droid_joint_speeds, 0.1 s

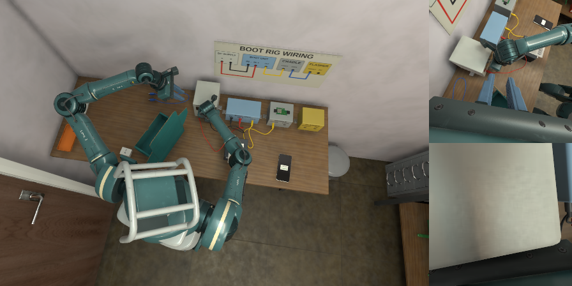R joints 68 -3 -77 55 -124 81 43, 556 52 47, 18 3 -98, 25 -97 2, 11. L joints 126 53 -109 103 -57 63 -18, 482 153 357, 24 -50 -83, -90 -43 0, 24. Torso joints 456. Base. Camera 39 -193 1322, 29 12 -95, 40 -92 0

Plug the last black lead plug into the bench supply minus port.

[0.03, -0.09, 0.01, -0.20, 0.02, -0.05, -0.09, 1.00, -0.01, -0.01, 0.00, -0.02, 0.00, 0.00, -0.01, 0.79, 0.000, 0.000, 0.000, 0.00]
